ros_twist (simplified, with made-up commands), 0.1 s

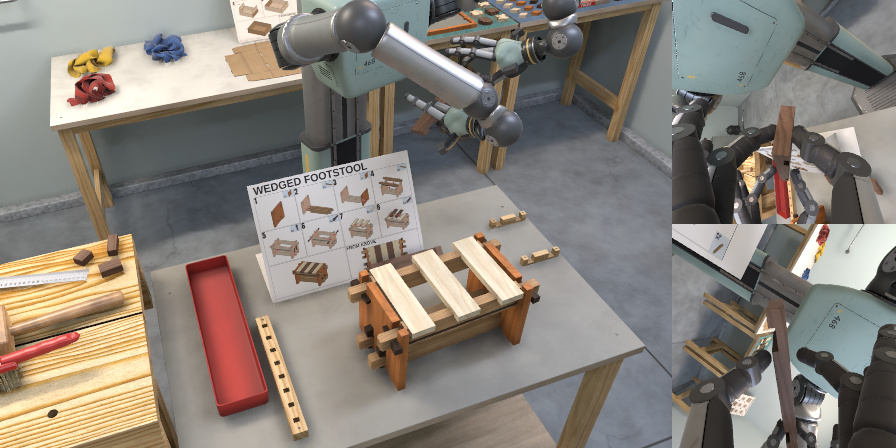R 385 -42 1234, -93 8 -35, -34 -51 79, 25, tips 0 -22 144, 23 93 137, 0 21 146, -23 89 139. L 355 82 1300, -77 -42 -49, 29 45 -84, 9, tips 0 15 143, 23 -79 145, 0 -12 145, -23 -82 143. Base. Camera 1312 -945 1995, -64 42 -65, 57 82 -3

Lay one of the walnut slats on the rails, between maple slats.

right_twist: {linear: {x: 0.015, y: -0.002, z: 0.007}, angular: {x: 0.00, y: 0.00, z: 0.00}}
right_gripper: {position: 0.027}
right_thumb: {thumb_x: 0.000, thumb_y: 0.000, thumb_z: 0.000}
right_index: {index_x: 0.000, index_y: 0.000, index_z: 0.000}
right_middle: {middle_x: 0.000, middle_y: 0.000, middle_z: 0.000}
right_ring: {ring_x: 0.000, ring_y: 0.028, ring_z: -0.022}
left_twist: {linear: {x: 0.000, y: 0.000, z: 0.000}, angular: {x: 0.00, y: 0.00, z: 0.00}}
left_gripper: {position: 0.000}
left_thumb: {thumb_x: 0.000, thumb_y: 0.000, thumb_z: 0.000}
left_index: {index_x: 0.000, index_y: 0.000, index_z: 0.000}
left_middle: {middle_x: 0.000, middle_y: 0.000, middle_z: 0.000}
left_ring: {ring_x: 0.000, ring_y: 0.000, ring_z: 0.000}
cmd_vel: {linear: {x: 0.000, y: 0.000}, angular: {z: 0.00}}
